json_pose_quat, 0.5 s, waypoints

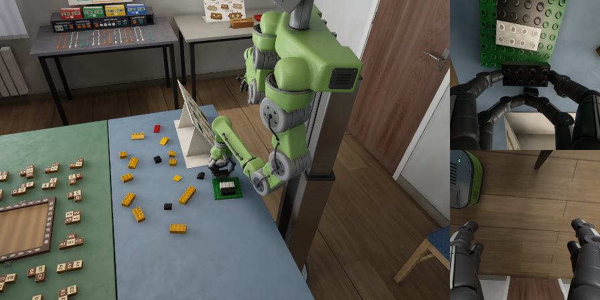R 88 -646 121, 0 0 -100, 38 -93 0, 126, tips 18 -74 147, 18 74 147, -18 74 147, -18 -74 147. L 260 -78 61, 1 -1 -100, 97 25 0, 57, tips 18 37 146, 18 -36 146, -18 -6 139, -18 6 139. Base. Camera 283 972 1074, -3 -76 -65, -100 2 2
{"right": {"position": [0.088, -0.646, 0.121], "rotation": [0.000, -0.981, -0.192, 0.001], "gripper": 0.126, "thumb": [0.018, -0.074, 0.147], "index": [0.018, 0.074, 0.147], "middle": [-0.018, 0.074, 0.147], "ring": [-0.018, -0.074, 0.147]}, "left": {"position": [0.260, -0.078, 0.061], "rotation": [0.004, 0.613, 0.790, -0.001], "gripper": 0.057, "thumb": [0.018, 0.037, 0.146], "index": [0.018, -0.036, 0.146], "middle": [-0.018, -0.006, 0.139], "ring": [-0.018, 0.006, 0.139]}, "base": [0.000, 0.000, 0.000]}

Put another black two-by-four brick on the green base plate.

{"right": {"position": [0.087, -0.646, 0.121]}, "left": {"position": [0.240, -0.088, 0.047], "rotation": [0.001, 0.667, 0.745, 0.002], "gripper": 0.042, "thumb": [0.018, 0.006, 0.137], "index": [0.018, 0.007, 0.131], "middle": [-0.018, 0.001, 0.135], "ring": [-0.018, -0.001, 0.136]}}
